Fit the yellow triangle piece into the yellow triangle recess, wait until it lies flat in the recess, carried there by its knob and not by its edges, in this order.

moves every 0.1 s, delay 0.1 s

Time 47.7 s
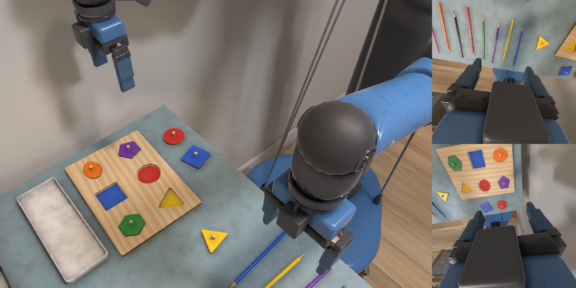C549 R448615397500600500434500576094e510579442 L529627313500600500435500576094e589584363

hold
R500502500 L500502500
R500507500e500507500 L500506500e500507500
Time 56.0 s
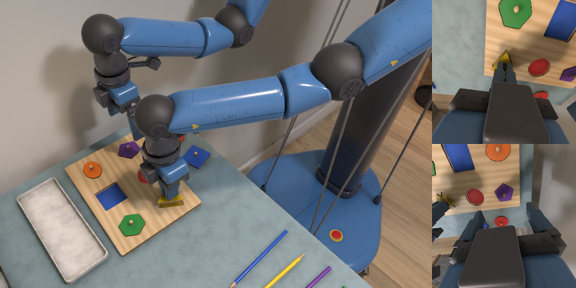C549 R448651397500600500434500575094e510615442 L474667360500600500437500578007e552597376

L500508500
L500505500
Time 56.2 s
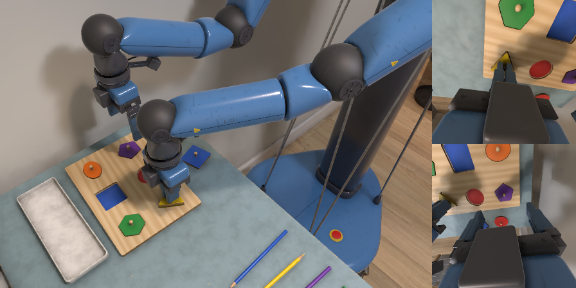C549 R448651397500600500434500575094e510615442 L475669360500600500437500578007e552597376

L500503500
L501503500
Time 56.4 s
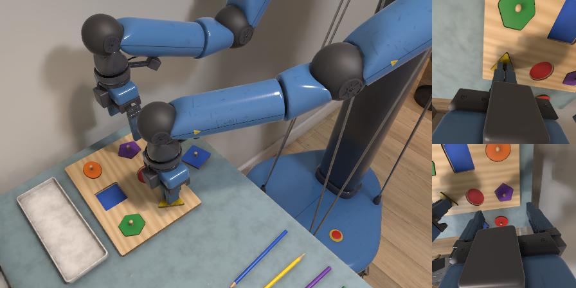C549 R448651397500600500434500575094e510615442 L474670360500600500437500578007e552596376

L500502500
L500501500
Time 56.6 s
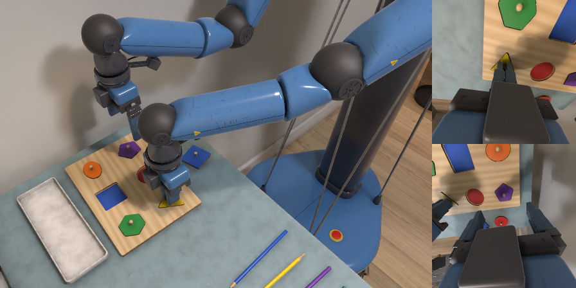C549 R448651397500600500434500575094e510615442 L474671360500600500437500578007e551596376

hold
hold
L500500500500500500521
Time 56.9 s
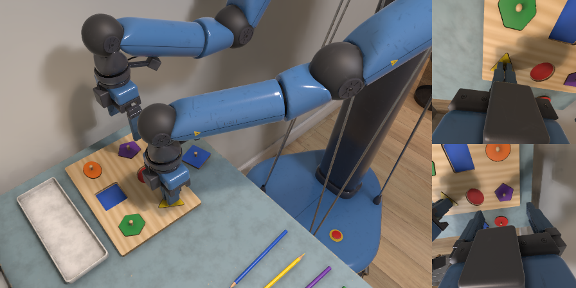C549 R448651397500600500434500575094e510615442 L474671360499600500437500578007e551596376

hold
hold
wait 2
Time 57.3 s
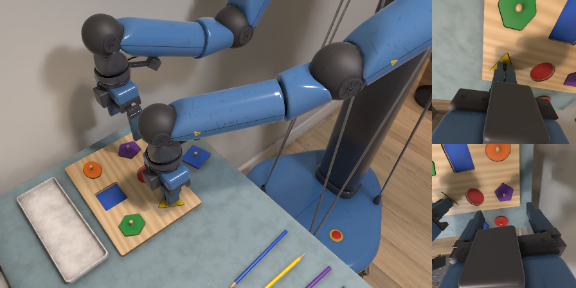C549 R448651397500600500434500575094e510615442 L474671360499600500437500578010e551596376

L500500500
hold
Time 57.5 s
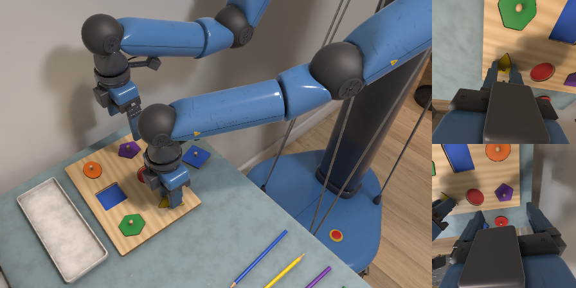C549 R448651397500600500434500575094e510615442 L474671360500600500437500578028e551596376

hold
L501494500500500500532
L501484500
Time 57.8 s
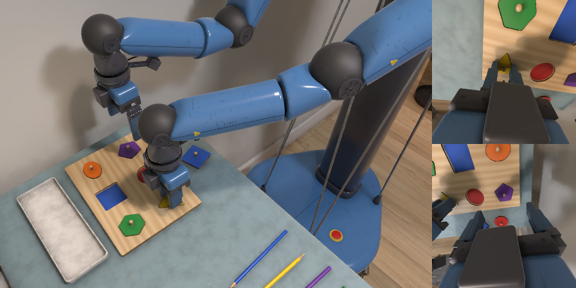C549 R448651397500600500434500575094e510615442 L474671360500600500437500578028e551596376

L500474500
L500465501
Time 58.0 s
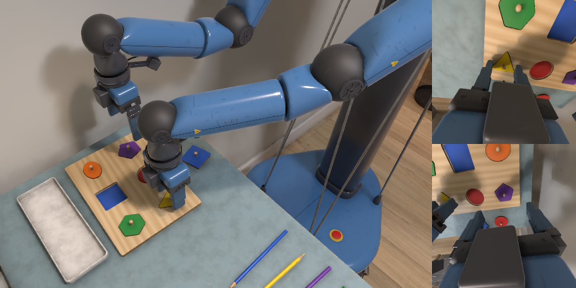C549 R448651397500600500434500575094e510615442 L474668360499600500437500578056e552597376

L500462501
L500464500500500499500
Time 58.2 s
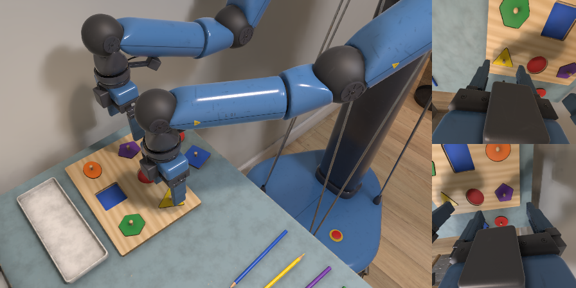C549 R448651397500600500434500575094e510615442 L474661360499600500437500578060e553598376

L500470500
L500478500
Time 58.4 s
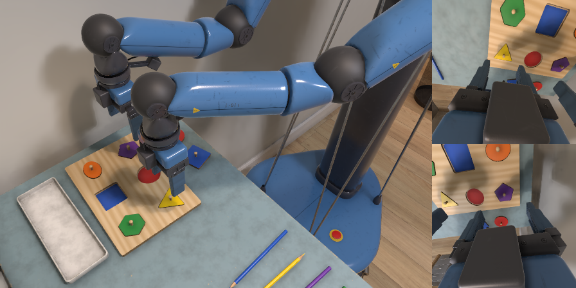C549 R448651397500600500434500575094e510615442 L474653360499600500437500578060e553598376

L500487500
hold
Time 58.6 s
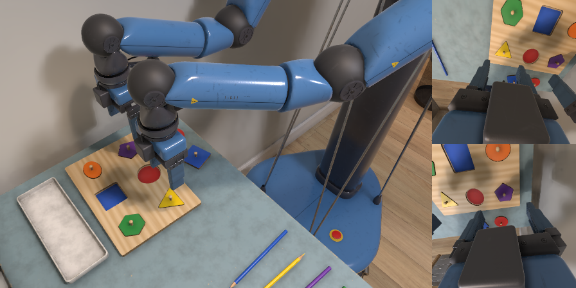C549 R448651397500600500434500575094e510615442 L474648360500600500437500578060e552597376

L501499500
hold
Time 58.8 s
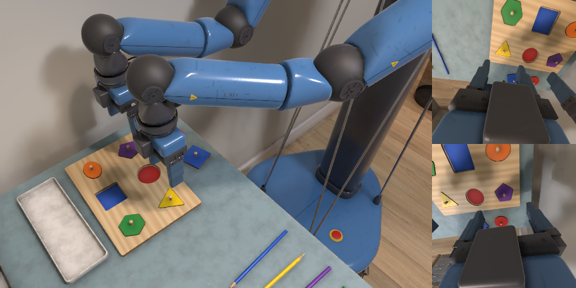C549 R448651397500600500434500575094e510615442 L474646360500600500437500578060e552597376

hold
hold
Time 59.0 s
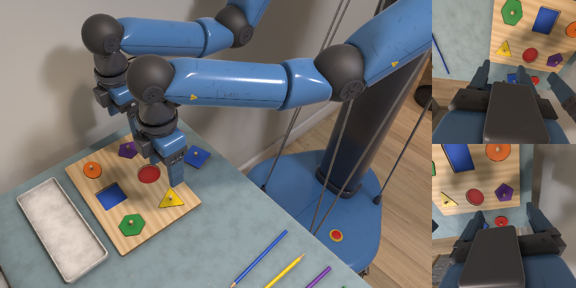C549 R448651397500600500434500575094e510615442 L474646360500600500437500578060e552597376

hold
hold
